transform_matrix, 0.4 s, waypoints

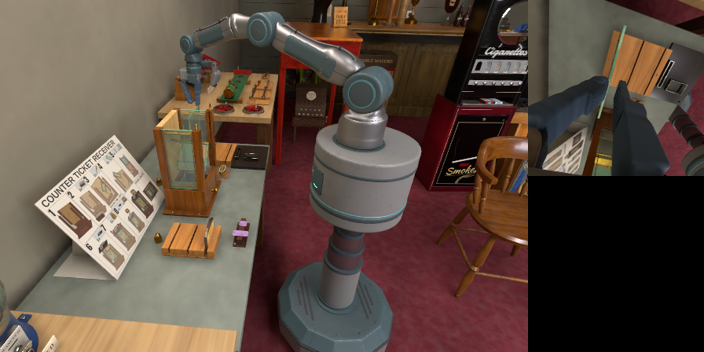R 635 -462 274, 3 0 -100, -99 13 -3, 13. Base. Camera 414 949 743, -6 -85 -52, -100 5 2
matrix: -0.135 -0.990 0.028 0.635 -0.991 0.135 -0.005 -0.462 0.001 -0.028 -1.000 0.274; gripper: 0.013
base: 0.000 0.000 0.000

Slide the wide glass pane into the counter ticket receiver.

matrix: -0.135 -0.990 0.028 0.645 -0.991 0.135 -0.005 -0.462 0.001 -0.029 -1.000 0.221
